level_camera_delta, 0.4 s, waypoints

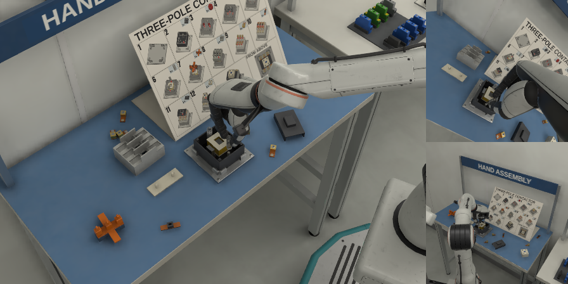R 34 1005 806, 0 100 0, -67 0 74, 1, tips 21 50 177, 22 81 179, 9 63 100, -14 58 89, -30 57 80. Base. Camera 1115, 0 79 62, 100 0 0

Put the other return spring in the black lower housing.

R499514500500500499499t500504499i500497499m500500500r500500500l500500500 B500500500
